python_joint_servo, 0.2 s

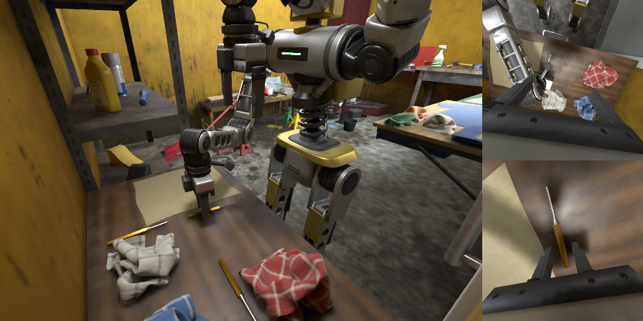R joints 25 -11 -33 81 6 -108 43, 417 8 844, 0 0 -100, 12 99 0, 36. L joints 156 16 -138 119 -33 57 -123, 330 89 1145, 0 0 -100, 0 100 0, 110. Torso joints 484. Base. Camera 590 516 1269, -46 -76 -46, -85 52 -2
right.servo_j([0.441, -0.188, -0.582, 1.419, 0.098, -1.884, 0.756])
right.gripper.move(0.036)
left.servo_j([2.721, 0.280, -2.404, 2.082, -0.583, 0.995, -2.155])
left.gripper.move(0.110)
torso.move(0.484)
base.move(0.000, 0.000, 0.000)

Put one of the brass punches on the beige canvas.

right.servo_j([0.440, -0.187, -0.582, 1.417, 0.098, -1.880, 0.756])
